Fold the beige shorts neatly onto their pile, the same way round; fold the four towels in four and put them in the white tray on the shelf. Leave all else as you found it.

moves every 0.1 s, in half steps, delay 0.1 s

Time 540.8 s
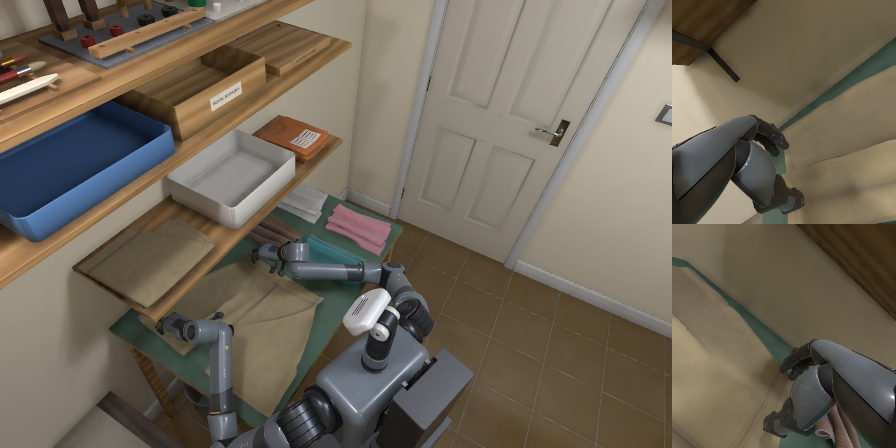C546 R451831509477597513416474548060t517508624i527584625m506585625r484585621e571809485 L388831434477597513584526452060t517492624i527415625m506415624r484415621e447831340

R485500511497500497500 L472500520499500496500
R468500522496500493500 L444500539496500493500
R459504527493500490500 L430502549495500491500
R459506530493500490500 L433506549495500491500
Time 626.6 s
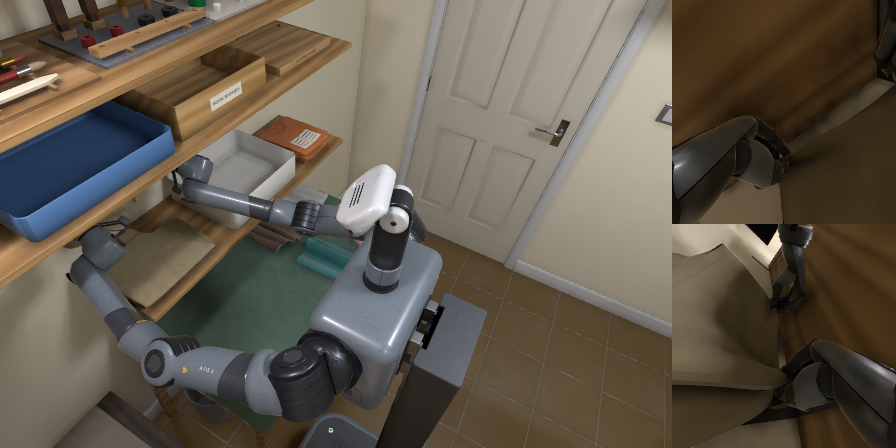C546 R363682488414488549464448423000t517546623i525563624m506560626r487554621e496712457 L335682441413509549508600496000t517446618i525434624m506437625r486439621e433707347

hold
R504496499 L503496500
L503496500
hold
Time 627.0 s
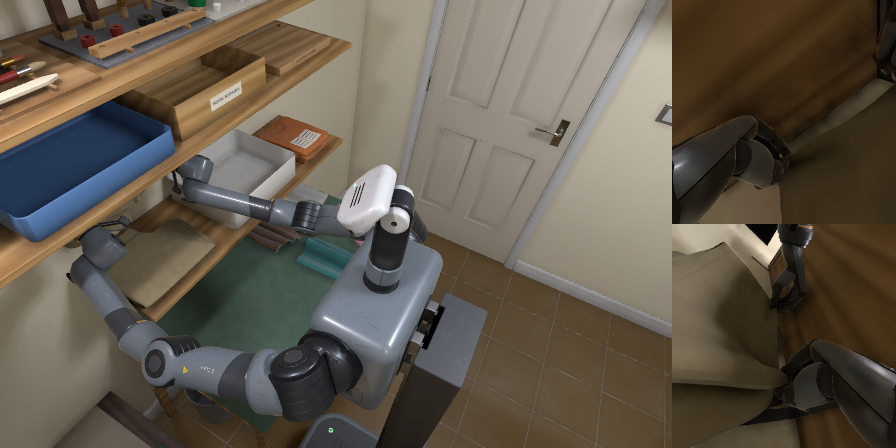C546 R363681488414488549464448423000t517546623i525563624m506560626r487554621e496713458 L335681441413509549508600496000t517446618i525434624m506437625r486439621e433707347

hold
hold
R507514496501500501500 L506514495501500501500
R510528493 L510530493
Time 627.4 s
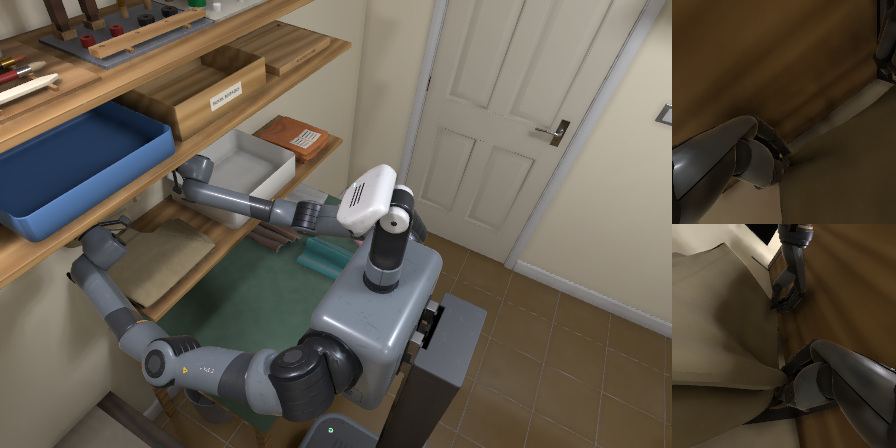C546 R363681488414488549464448423000t517546623i525563624m506560626r487554621e496713458 L336681441413509549508600496000t517446618i525434624m506437625r486439621e433707347

R510536493500500503500 L512536492501500504500
R510532493501500504500 L510534493
R513536493 L512536492501500501500
R514534492 L512534492
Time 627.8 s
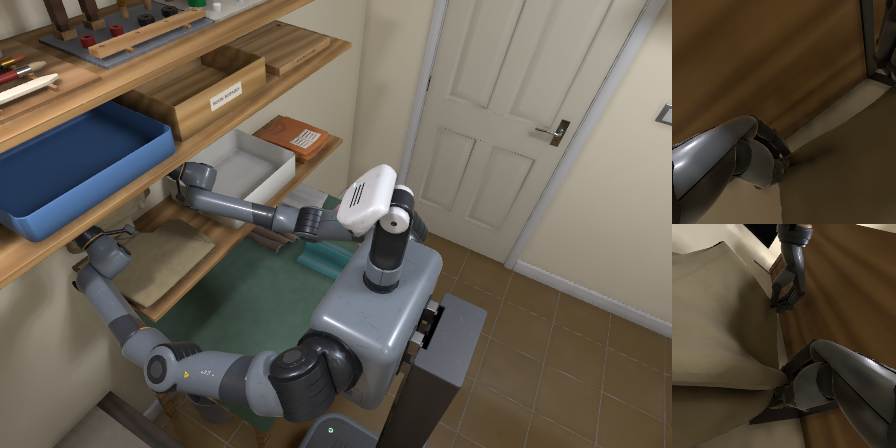C546 R365688487414486549465447423000t517546623i525563624m506560626r487554621e498718456 L337688439413507549506600496000t517446618i525434624m506437624r486439621e434710345

R514534492 L514534492
R514532492 L514532492
R514532492 L516534491
R514534492 L516532491
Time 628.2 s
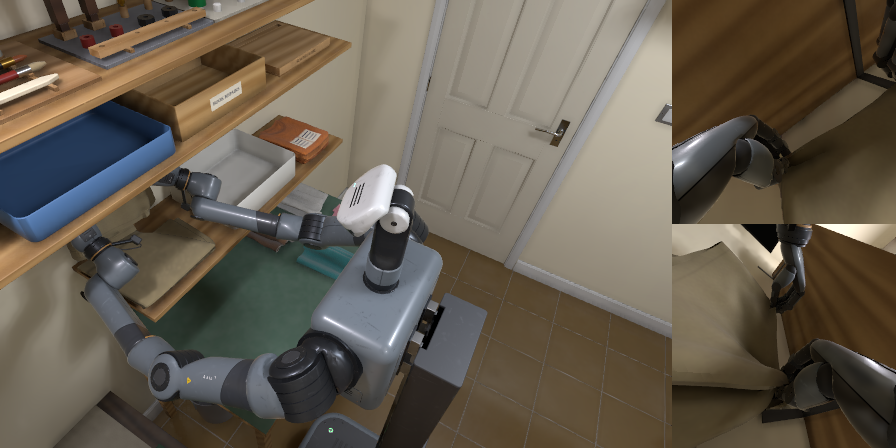C546 R368696485414486549465447423000t517546623i525563624m506560626r487554621e501723454 L340696438413507549506600497000t517446618i525434624m506437624r486439621e435714343

R516532491 L516532491
R517530489499500499500 L517528489500500500500
R520526489499500496500 L519528488499500499500
R524526488497500494500 L523526487497500497500
